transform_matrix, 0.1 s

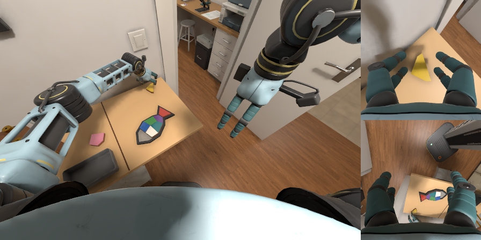R 317 -156 301, 0 0 -100, -78 63 0, 112, tips 19 -66 131, 19 66 131, -19 66 131, -19 -66 131. L 723 210 64, 52 -7 -85, -14 -99 0, 56, tips 19 36 131, 19 -36 131, -19 -36 131, -19 37 131. Base. Camera 123 1 572, 52 1 -85, 3 -100 0
right matrix: -0.630 -0.777 -0.003 0.317 -0.777 0.630 -0.004 -0.156 0.005 0.000 -1.000 0.301; gripper: 0.112; thumb: 0.019 -0.066 0.131; index: 0.019 0.066 0.131; middle: -0.019 0.066 0.131; ring: -0.019 -0.066 0.131
left matrix: 0.845 -0.139 0.517 0.723 -0.117 -0.990 -0.074 0.210 0.522 0.002 -0.853 0.064; gripper: 0.056; thumb: 0.019 0.036 0.131; index: 0.019 -0.036 0.131; middle: -0.019 -0.036 0.131; ring: -0.019 0.037 0.131
base: 0.000 0.000 0.000

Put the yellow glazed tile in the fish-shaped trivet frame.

right matrix: -0.630 -0.777 -0.004 0.317 -0.777 0.630 -0.005 -0.156 0.006 0.000 -1.000 0.301
left matrix: 0.844 -0.138 0.518 0.723 -0.116 -0.990 -0.074 0.210 0.523 0.002 -0.852 0.059; gripper: 0.057; thumb: 0.019 0.037 0.131; middle: -0.019 -0.037 0.131
